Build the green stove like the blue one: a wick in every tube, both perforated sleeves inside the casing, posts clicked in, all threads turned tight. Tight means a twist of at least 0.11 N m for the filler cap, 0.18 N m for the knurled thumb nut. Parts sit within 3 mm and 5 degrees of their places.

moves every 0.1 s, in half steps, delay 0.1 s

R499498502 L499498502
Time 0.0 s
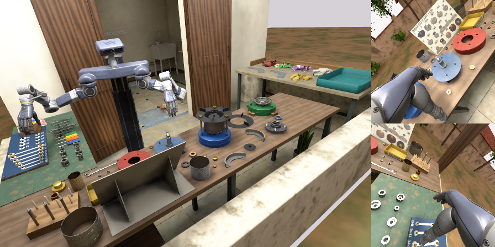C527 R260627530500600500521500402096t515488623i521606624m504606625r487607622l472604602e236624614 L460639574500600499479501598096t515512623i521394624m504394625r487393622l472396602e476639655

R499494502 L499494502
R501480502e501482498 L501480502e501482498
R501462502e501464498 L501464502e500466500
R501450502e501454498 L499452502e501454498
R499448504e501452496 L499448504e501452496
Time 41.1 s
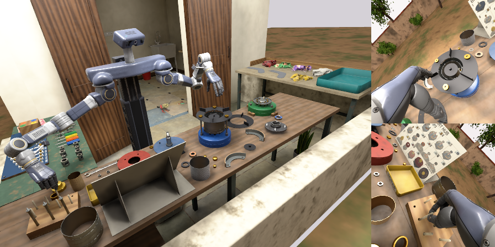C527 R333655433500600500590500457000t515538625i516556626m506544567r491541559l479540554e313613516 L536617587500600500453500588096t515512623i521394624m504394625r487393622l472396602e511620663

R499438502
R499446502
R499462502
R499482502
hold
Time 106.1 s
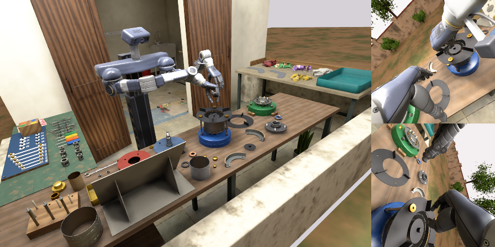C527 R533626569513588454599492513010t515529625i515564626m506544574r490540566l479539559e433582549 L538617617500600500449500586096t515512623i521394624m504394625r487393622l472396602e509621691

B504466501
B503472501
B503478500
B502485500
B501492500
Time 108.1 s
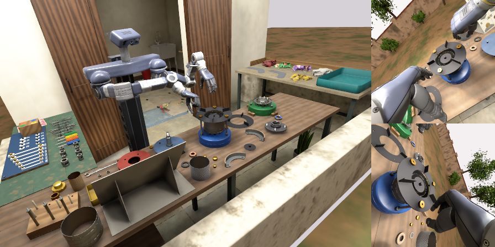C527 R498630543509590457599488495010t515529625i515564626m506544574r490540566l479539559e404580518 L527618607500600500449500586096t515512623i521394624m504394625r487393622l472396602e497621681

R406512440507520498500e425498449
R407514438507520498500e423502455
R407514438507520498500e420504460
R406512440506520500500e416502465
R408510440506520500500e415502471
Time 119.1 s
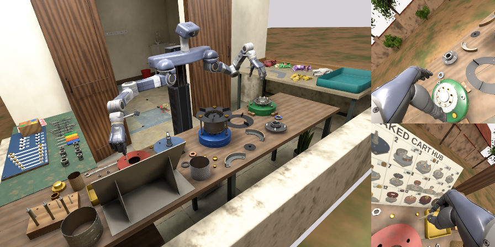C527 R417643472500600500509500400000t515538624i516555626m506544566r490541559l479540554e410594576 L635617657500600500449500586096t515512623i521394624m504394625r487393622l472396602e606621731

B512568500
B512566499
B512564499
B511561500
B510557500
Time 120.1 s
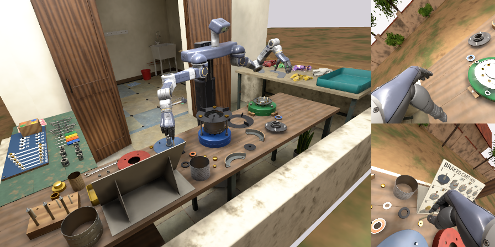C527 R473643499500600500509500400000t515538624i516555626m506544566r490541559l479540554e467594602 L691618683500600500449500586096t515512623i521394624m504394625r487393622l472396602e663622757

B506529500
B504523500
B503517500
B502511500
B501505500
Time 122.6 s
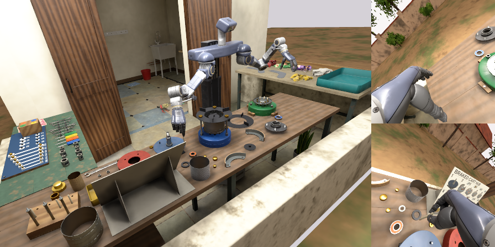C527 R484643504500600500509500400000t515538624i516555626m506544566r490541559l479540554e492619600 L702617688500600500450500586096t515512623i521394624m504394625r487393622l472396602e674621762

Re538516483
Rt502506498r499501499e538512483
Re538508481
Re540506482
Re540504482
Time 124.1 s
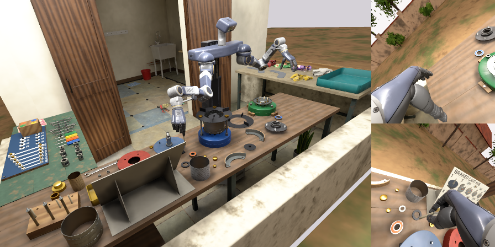C527 R485641505500600500506500400000t516538625i516555625m506544567r490542560l479540554e523618587 L702617688500600500450500586096t515512623i521394624m504394625r487393622l472396602e674621762

R539426533500532500500i501494498m500500499
R545414539502538501500r500500499
R551412543501540502500
R554414547499542502500t499506498e565486497
R562428554500544500500e570488500
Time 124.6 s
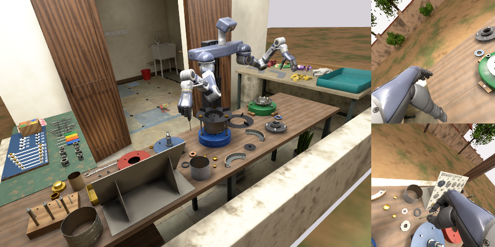C527 R497620515498600499472499404000t516538625i516555625m506544567r490541559l479540553e538618587 L702617688500600500450500586096t515512623i521394624m504394625r487393622l472396602e674621762

R569442560502546501500
R576460564501544502500
R581476569501542502500
R585490570502542501500e584514533
R585498570502542501500e605502542
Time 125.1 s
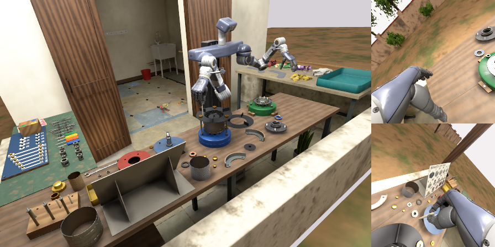C527 R518610533497600500436498423000t516538624i516555625m506544567r490541559l479540553e558621592 L702617688500600500450500586096t515512623i521394624m504394625r487393622l472396602e674621762

R584500572502540501500e608496552
R582500572502540501500e602492560
R583498570502540501500e598486568
R583498570501540502500e592480574
R583498570501540502500e583476578
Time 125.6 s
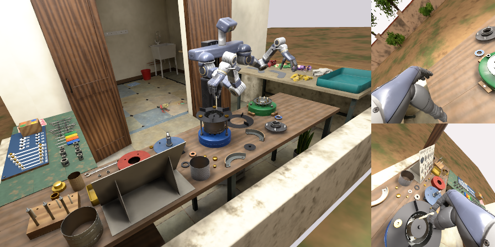C527 R541610552497600501412498453000t516538624i516555625m506544567r490541559l479540553e585619609 L702618688500600500450500586096t515512623i521394624m504394625r487393622l472396602e674621762

R583498570501542502500e574472580
R583500570502542501500e565466582
R583500570502540501500e557460581
R583498568501540502500e554444591
R583498568501540502500e553412605
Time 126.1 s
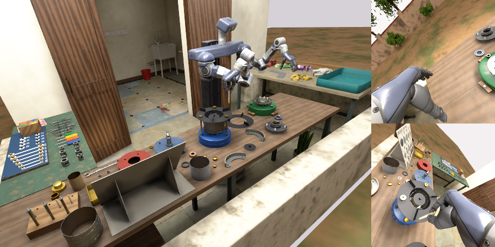C527 R563610571496600502401497490000t516538624i516555625m506544567r490541559l479540553e602609633 L702618688500600500450500586096t515512623i521394624m504394625r487393622l472396602e674621762

R583498570502540501500e543380611
R581500569502540501500e519358600
R559498551500528500500e500384568
R525498523500512500500e495444526
Re498484501
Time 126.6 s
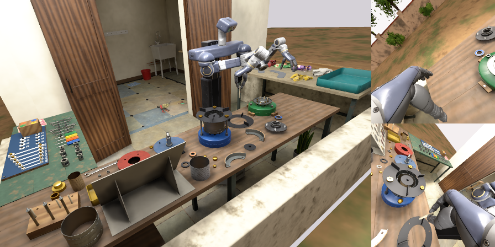C527 R581610586496600503402496517000t516538624i516555625m506544567r490541559l479540553e607581654 L702618689500600500450500586096t515512623i521394624m504394625r487393622l472396602e674621762

hold
R496500499500500500500
hold
hold
R496500501
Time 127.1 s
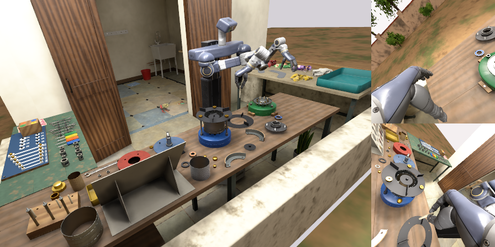C527 R581610585496600504402496517000t516538624i516555625m506544567r490541559l479540553e607581654 L702618688500600500450500586096t515512623i521394624m504394625r487393622l472396602e674621762

R494502498
R492502498
R492502498
hold
hold
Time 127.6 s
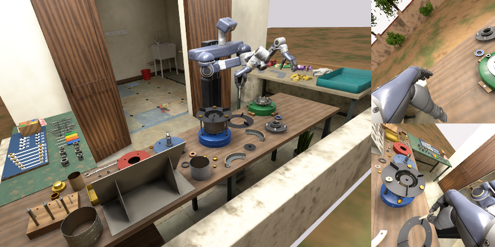C527 R580611585496600504402496517000t516538624i516555625m506544567r490541559l479540553e607581654 L702618688500600500450500586096t515512623i521394624m504394625r487393622l472396602e674621762

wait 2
R500500500500498500500
R507500498500492500500e502510501
R514500493500488500500e502516499
R519500491500484500500e503522497
R526500488501478498500e503528503
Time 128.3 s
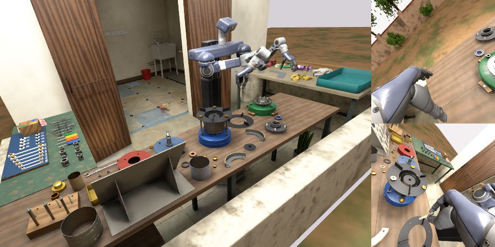C527 R583611584496600504401495509000t516538624i516555625m506544567r490541559l479540553e608584654 L702618688500600500450500586096t515512623i521394624m504394625r487393622l472396602e674621762

R532500488498472499500e504530501
R537498487498466499500e503532505
R543496487500460500500e502536501
R547492486500456500500e502534501
R552490485501450498500e499534502 Le501500498
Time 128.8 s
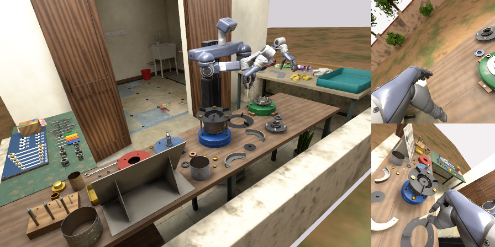C527 R595610580495600502403495476000t516538624i516555625m506544567r490541559l479540553e608594655 L702618688500600500450500586096t515512623i521394624m504394625r487393622l472396602e674621762

R556488486501444498500e499534504
R561488489498440499500e498536506
R562484492498436499500e497536503
R563482496501432498500e496534501
R564482501501428498500e497530497
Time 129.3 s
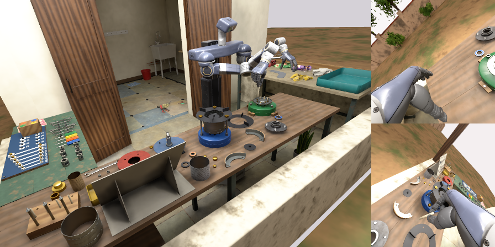C527 R612606577495600499432496426000t516538624i516555625m506544567r490541559l479540553e608603655 L702618688500600500450500586096t515512623i521394624m504394625r487393622l472396602e674621762

R563482504501426498500e496526499
R562482508501424498500e497522497
R558482514499424498500e496522491
R558482515499424498500e497516489
R557484519501422498500e497510487
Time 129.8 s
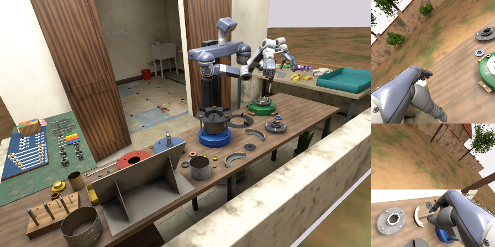C527 R630602579497600496497496400000t516538624i516555625m506544567r490541559l479540553e607609654 L702618688500600500450500586096t515512623i521394624m504394625r487393622l472396602e674621762

R556486523501422498500e496510482
R555486527501424498500e497506474
R554484529501424498500e497500472
R555484533501426498500e496496468
R558480540501430496500e495494464
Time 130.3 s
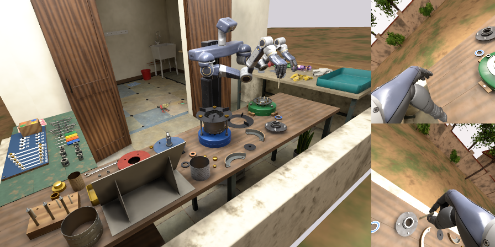C527 R647598587500600494564495423000t516538624i516555625m506544567r490541559l479540553e606610647 L702617688500600500450500586096t515512623i521394624m504394625r487393622l472396602e674621762

R563474550503438497500e494488459
R568460562502452499500e495474455
R566450569502476499500e496464460
R559448574503498497500e498460470
R556452579503510497500e499454481
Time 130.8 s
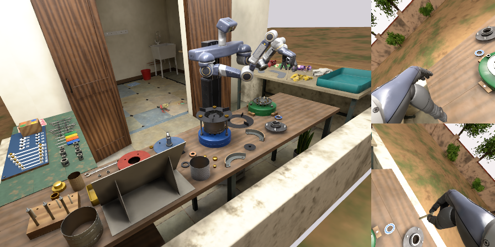C527 R665588604503600495586495449000t516538624i516555625m506544567r490541559l479540553e605602637 L702618688500600500450500586096t515512623i521394624m504394625r487393622l472396602e674621762

R552460584503512497500e499452487
R549472590503510497500e502454499
R546486593501508498500e503458505 Le499500502
R540496591501502498500e501464504
R534508583503494497500e497476495
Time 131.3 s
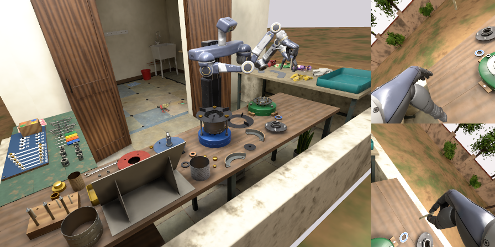C527 R679582628503600495583495444000t516538624i516555625m506544567r490541559l479540553e605591637 L702618688500600500450500586096t515512623i521394624m504394625r487393622l472396602e674621762

R525518569503484497500e496486484
R512524549502476499500e486498465
R498528531502468499500e481504447
R487532517502466499500e475516439
R481532509502464499500e469516436
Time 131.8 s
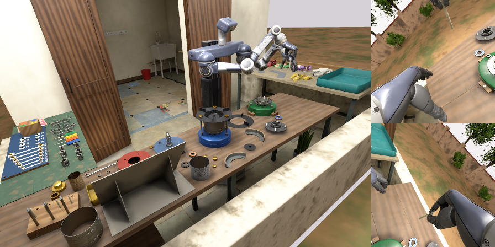C527 R683590641504600497594495465000t516538624i516555625m506544567r490541559l479540553e601591627 L702617688500600500450500586096t515512623i521394624m504394625r487393622l472396602e674621762

R474534505502462499500e464514432
R466536503502464499500e456514430
R460536502502464499500e455514434
R456536503500466500500e452510438
R453536504500468500500e449508443
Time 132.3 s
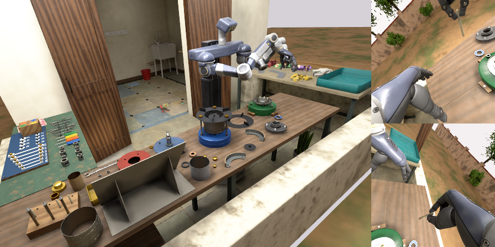C527 R674600642506600499600494498000t516538624i516555625m506544567r490541559l479540553e590594609 L702618688500600500450500586096t515512623i521394624m504394625r487393622l472396602e674621762

R451536506502470501500e451506450
R451534506502472501500e448506453
R453532506502476501500e453504460
R455530507500480500500e459502468
R459526508500482500500e458500470
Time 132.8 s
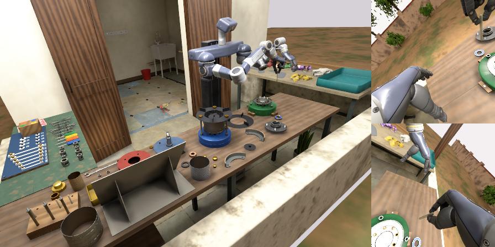C527 R662610644505600501597494522000t516538624i516555625m506544567r490541559l479540553e577595597 L702618688500600500450500586096t515512623i521394624m504394625r487393622l472396602e674621762

R461522506502484501500e463498476
R465518505502488501500e470500482
R470514504500490500500e475498485
R476510504500492500500e480494489
R482508504e486496492
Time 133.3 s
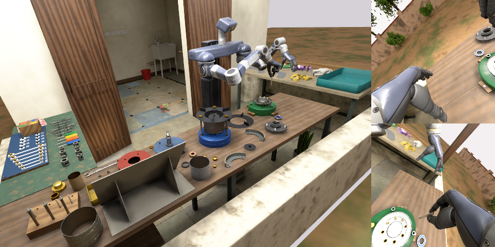C527 R654615645505600502594494533000t516538624i516555625m506544567r490541559l479540553e569594592 L702618688500600500450500586096t515512623i521394624m504394625r487393622l472396602e674621762

R487504503500498500500e491500495
R492502500500498500500e497500497
hold
hold
hold
hold
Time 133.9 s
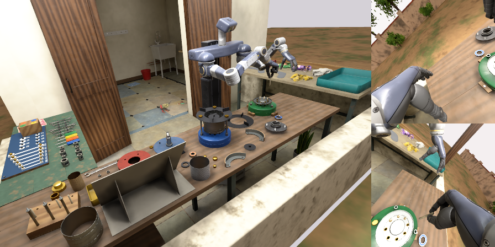C527 R653616645505600502594494534000t516538624i516555625m506544567r490541559l479540553e567594591 L702618688500600500450500586096t515512623i521394624m504394625r487393622l472396602e674621762

hold
R498496501
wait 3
R498520501
R499542504
R498552506
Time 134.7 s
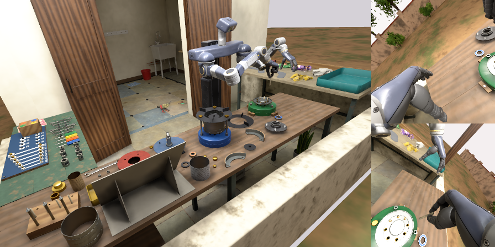C527 R653618646505600502594495534000t516538624i516555625m506544567r490541559l479540553e567597591 L702618688500600500450500586096t515512623i521394624m504394625r487393622l472396602e674621762

R498554506
R498554506e492526498
R498554506
R499548504
R499540504
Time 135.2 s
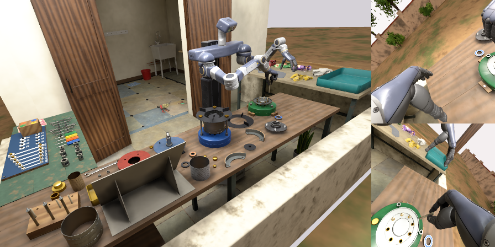C527 R654633647505600502594494534000t516538624i516555625m506544567r490541559l479540553e566604591 L702618688500600500450500586096t515512623i521394624m504394625r487393622l472396602e674621762

R498524501
R498508501
hold
hold
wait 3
R493516496
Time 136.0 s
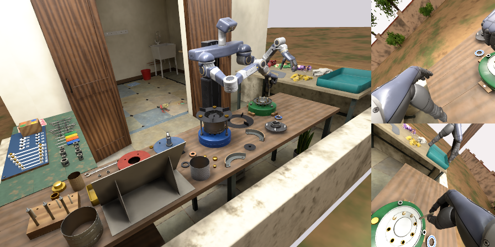C527 R654638647505600502594494534000t516538624i516555625m506544567r490541559l479540553e565606591 L702618688500600500450500586096t515512623i521394624m504394625r487393622l472396602e674621762

R488530491
R489534489
R494530492
R496526499e494512500
R496522501e492506498
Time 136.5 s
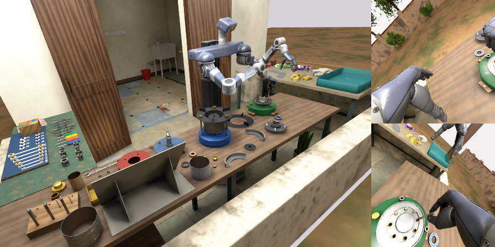C527 R652645645505600502594494535000t516538624i516555625m506544567r490541559l479540553e562611591 L702617688500600500450500586096t515512623i521394624m504394625r487393622l472396602e674621762

R496514501
R498506499
hold
hold
hold
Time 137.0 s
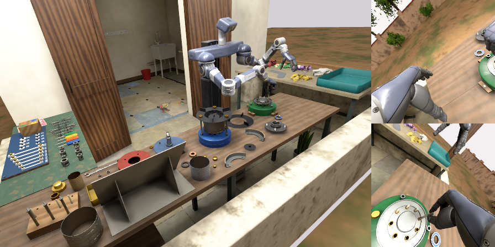C527 R652648645505600502594494534000t516538624i516555625m506544567r490541559l479540553e562612591 L702618688500600500450500586096t515512623i521394624m504394625r487393622l472396602e674621762

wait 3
R498516501
R499536504
R501546504
R499548502
R498548501
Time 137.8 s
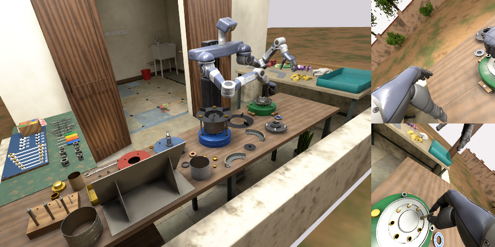C527 R653656646505600502594494534000t516538624i516555625m506544567r490541559l479540553e561617592 L702618688500600500450500586096t515512623i521394624m504394625r487393622l472396602e674621762

R498542499e493520504
R498526499499500498500e498506501
Re498502499
hold
hold
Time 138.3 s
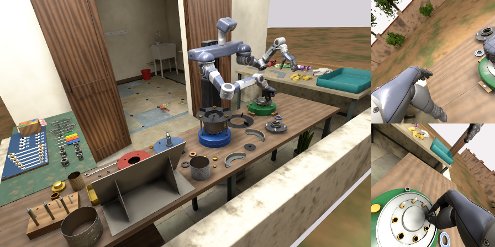C527 R653663646506600502594494534000t516537625i517555625m506544567r490541559l479540553e560620593 L702618688500600500450500586096t515512623i521394624m504394625r487393622l472396602e674621762

Rt500505499i501496499
Rt500502500i500499500
Rt500499500i500501500
Rt500498500i500502500
Rt500497500i500503500
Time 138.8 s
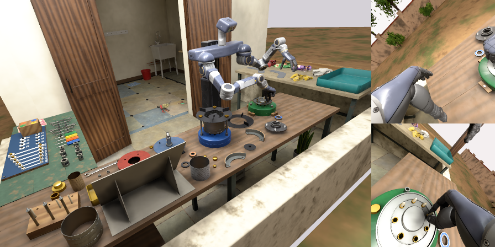C527 R653663646506600502594494534000t516536625i517556626m506544566r490541559l479540553e560620593 L702618688500600500450500586096t515512623i521394624m504394625r487393622l472396602e674621762

Rt500496500i499504500
Rt500494500i499506500m500499503r500500502l500500502
Ri499505500m500498504
Ri499504500m500498504
Rm500500502r500500502l500500502
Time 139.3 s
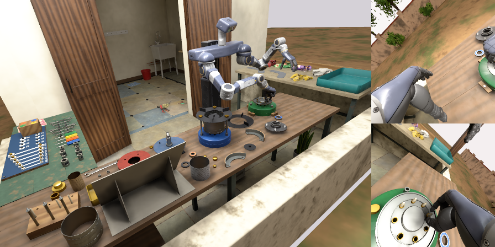C527 R653663646506600502594494534008t515529625i516563625m506542570r490541561l478540555e560620593 L702618688500600500450500586096t515512623i521394624m504394625r487393622l472396602e674621762

Rm500500502
Rr500500502l500500502
Rm500501502r500500502
Rr500500502l500500502
Rr500500502
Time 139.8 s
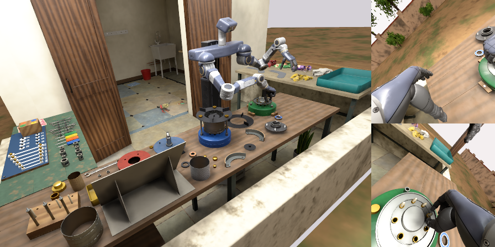C527 R653663646506600502594494534010t516529625i515564626m506543573r490541564l478540558e560620593 L702618688500600500450500586096t515512623i521394624m504394625r487393622l472396602e674621762

Rm500501501
Rr500499501l501499500
R498496501l501499500
R498482501r500499501
R498466501l500500501
R498448501
R498436501
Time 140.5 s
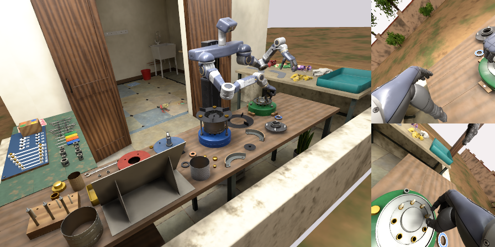C527 R653658646506600502594494534011t516529625i515564626m506544574r490540566l478539559e561617592 L702618688500600500450500586096t515512623i521394624m504394625r487393622l472396602e674621762

R498428499e512458493
R498428499
R496438501
R496456501
R498476501
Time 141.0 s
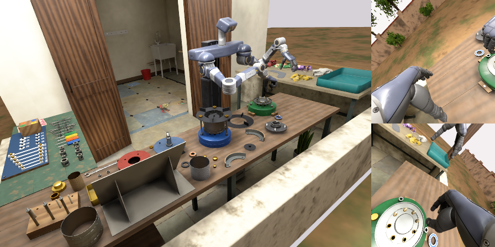C527 R653641646506600502594494534011t516529625i515564626m506544574r490540566l478539560e563608591 L702618688500600500450500586096t515512623i521394624m504394625r487393622l472396602e674621762

R498490499
hold
hold
R498500501
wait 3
B500498500
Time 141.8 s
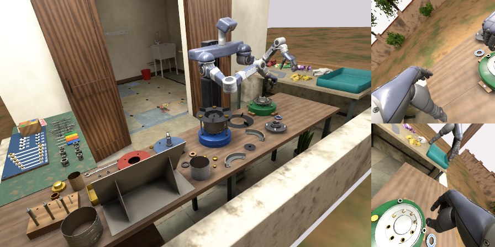C527 R653639646506600502594494534011t516529625i515564626m506544574r490540566l478539560e564608591 L702618688500600500450500586096t515512623i521394624m504394625r487393622l472396602e674621762

B499494500
B498488500
B497482500
B495476500
B494470501
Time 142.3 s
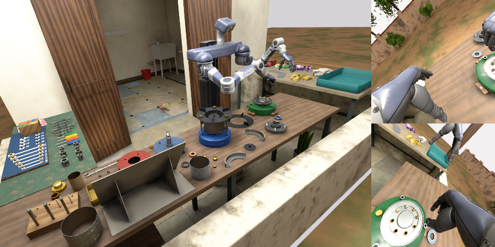C527 R646639642506600502594494534011t516529625i515564626m506544574r490540566l478539560e557608587 L696618685500600500450500586096t515512623i521394624m504394625r487393622l472396602e667621759

B493464501
B493459501
B492455500
B491450500
B490445501
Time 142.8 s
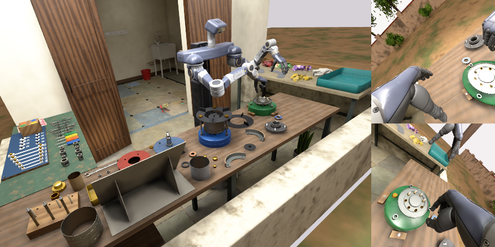C527 R625639633506600502594494535011t516529625i515564626m506544574r490540566l478539560e536608577 L674618675500600500449500586096t515512623i521394624m504394625r487393622l472396602e646621749

B489441501
B489438501
B488435501
B488433501
B488431501
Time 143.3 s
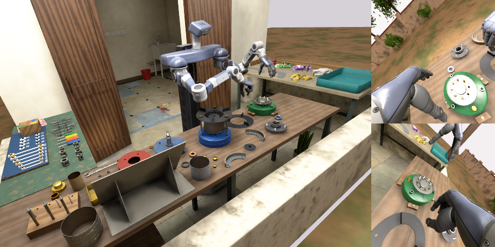C527 R594639618506600502593494535011t516529625i515564626m506544574r490540566l478539560e505608563 L643618661500600500449500586096t515512623i521394624m504394625r487393622l472396602e614621735

B488429501
B487428501
B486428501
B487429501
B487429501
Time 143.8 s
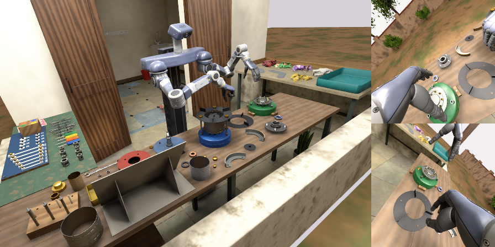C527 R558639601506600502593494535011t516529625i515564626m506544574r490540566l478539560e470608546 L607617644500600500449500586096t515512623i521394624m504394625r487393622l472396602e578621718

B487430501
B487432501
B488435501
B489437501
B490440501
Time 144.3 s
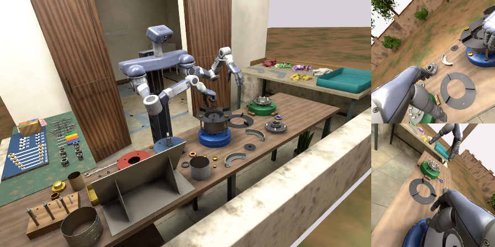C527 R525639586506600502593494536011t516529625i515564626m506544574r490540566l478539560e437608529 L573617629500600500448500586096t515512623i521394624m504394625r487393622l472396602e544621703

B490444501
B490449500
B491453500
B493458501
B494463501
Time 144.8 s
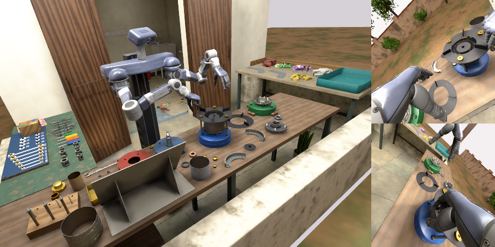C527 R500639574506600502593494536011t516529625i515564626m506544574r490540566l478539560e412608517 L548617617500600500448500585096t515512623i521394624m504394625r487393622l472396602e519621691

B494469500
B495474500
B496480500
B498486500
B499493500
